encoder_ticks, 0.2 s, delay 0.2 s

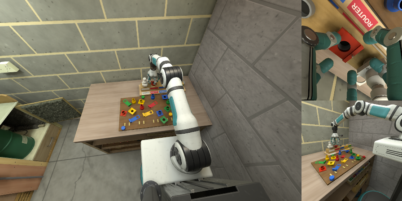R joints -5 63 51 0 66 -77, 778 60 149, 0 0 -100, 13 99 0, 64, tips 0 -40 146, 39 -12 146, 23 32 146, -23 33 147, -39 -12 146. Torso joints 760. Base. Head -7 54. Camera 17 178 876, 58 -7 -81, -12 -99 0
1993,2767,2626,2046,2799,1166,64,0,-40,146,39,-12,146,23,32,146,-23,33,147,-39,-12,146,760,0,0,2048,1970,2666

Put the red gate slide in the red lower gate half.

1973,2648,2849,2045,2697,1519,34,0,-23,142,18,-5,140,11,14,141,-11,14,141,-18,-6,140,760,0,0,2048,1970,2666
